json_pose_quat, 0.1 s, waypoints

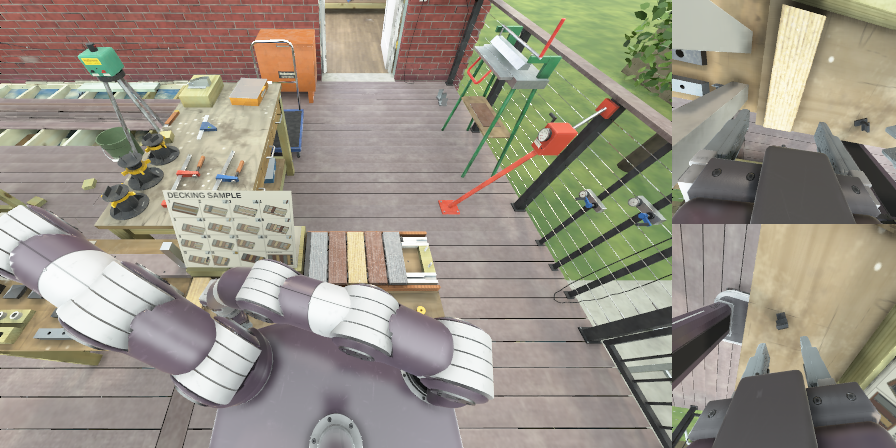R 214 297 82, 0 0 -100, 88 47 0, 46. L 226 511 121, 0 0 -100, 3 -100 0, 94. Base. Head 0 55. Camera 9 3 899, 58 0 -82, 0 -100 0
{"right": {"position": [0.214, 0.297, 0.082], "rotation": [0.002, 0.517, 0.856, 0.001], "gripper": 0.046}, "left": {"position": [0.226, 0.511, 0.121], "rotation": [0.001, -1.000, -0.015, -0.001], "gripper": 0.094}, "base": [0.000, 0.000, 0.000], "head": [0.000, 0.958]}

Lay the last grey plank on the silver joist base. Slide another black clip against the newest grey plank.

{"right": {"position": [0.211, 0.304, 0.069], "rotation": [0.000, 0.515, 0.857, 0.005]}, "head": [-0.001, 0.958]}
